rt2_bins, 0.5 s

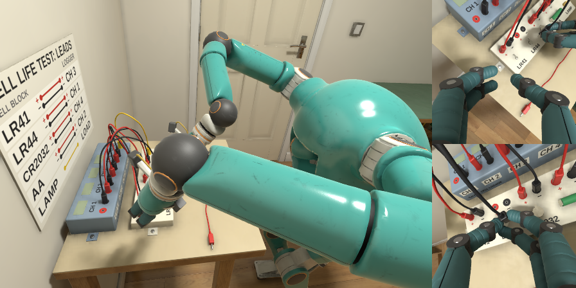R 574 39 84, 64 7 -76, -24 -93 -29, 0, tips 0 -9 145, 12 11 147, -12 -2 142. L 589 199 139, 20 -48 -85, -75 -63 18, 17, tips 0 18 145, 12 -17 146, -12 -16 146. Base. Camera 553 550 526, -18 -82 -55, -98 16 8

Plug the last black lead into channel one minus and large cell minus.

0 128 128 128 128 128 128 255 128 128 128 128 128 128 128 128 128 44 155 119 190 151 83 220 128 128 128 128 128 128 128 128 128 128 128 128
